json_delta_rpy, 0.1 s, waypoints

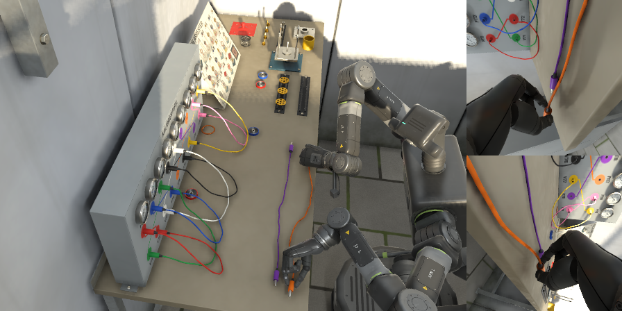R 464 -126 36, 2 -77 -64, 100 -2 5, 2, tips 14 34 124, 17 58 126, 6 44 66, -10 40 59, -21 40 53. L 495 378 36, 9 76 -65, -100 8 -4, 2, tips 14 -33 124, 16 -58 125, 7 -44 66, -10 -40 59, -21 -40 53. Base. Camera 558 1029 1182, 11 -70 -71, -99 -16 0

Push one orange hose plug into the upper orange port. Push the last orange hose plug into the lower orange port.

{"right": {"position": {"x": 29.4, "y": -9.6, "z": 37.8}, "rotation": {"roll": 2.0, "pitch": 2.2, "yaw": 10.3}, "grip": 0.00, "thumb": {"thumb_x": 2.6, "thumb_y": 14.1, "thumb_z": -4.6}, "index": {"index_x": 1.5, "index_y": -13.0, "index_z": -4.8}, "middle": {"middle_x": 0.0, "middle_y": 0.0, "middle_z": -2.1}, "ring": {"ring_x": -0.1, "ring_y": 0.6, "ring_z": -1.2}, "little": {"little_x": 0.1, "little_y": 0.8, "little_z": -1.4}}, "left": {"position": {"x": 14.0, "y": -62.0, "z": 38.4}, "rotation": {"roll": -0.4, "pitch": 3.3, "yaw": -10.0}, "grip": 0.00, "thumb": {"thumb_x": 2.0, "thumb_y": -13.9, "thumb_z": -4.0}, "index": {"index_x": 2.0, "index_y": 12.1, "index_z": -4.6}, "middle": {"middle_x": 0.0, "middle_y": 0.0, "middle_z": -3.4}, "ring": {"ring_x": -0.1, "ring_y": -0.6, "ring_z": -1.2}, "little": {"little_x": 0.4, "little_y": -0.1, "little_z": -0.7}}, "base": {"forward": 0.2, "left": 0.1, "turn_left": 0.0}}
